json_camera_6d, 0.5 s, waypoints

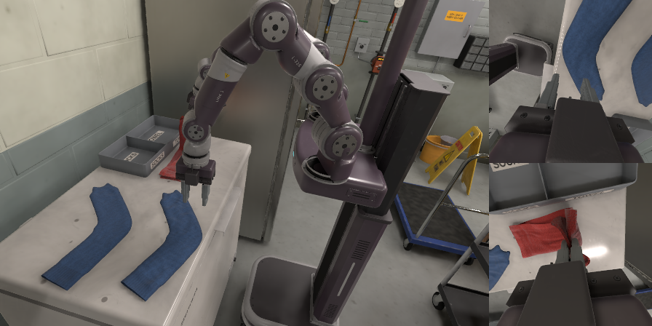R -199 -163 1097, -31 72 61, 25 -56 79, 7. L -137 99 773, -11 84 54, -98 -16 6, 44. Base. Camera 1484, 10 -84 -54
{"right": {"position": [-0.199, -0.163, 1.097], "rotation": [-0.917, -0.398, 0.003, 0.247, -0.563, 0.789], "gripper": 0.007}, "left": {"position": [-0.137, 0.099, 0.773], "rotation": [-0.139, 0.520, -0.843, -0.985, -0.163, 0.062], "gripper": 0.044}, "base": [0.000, 0.000, 0.000]}

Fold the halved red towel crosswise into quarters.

{"right": {"position": [-0.217, -0.070, 1.035], "rotation": [-0.898, -0.434, -0.075, 0.253, -0.647, 0.719], "gripper": 0.008}, "left": {"position": [-0.138, 0.099, 0.773], "rotation": [-0.139, 0.520, -0.843, -0.985, -0.164, 0.062], "gripper": 0.044}, "base": [0.000, 0.000, 0.000]}
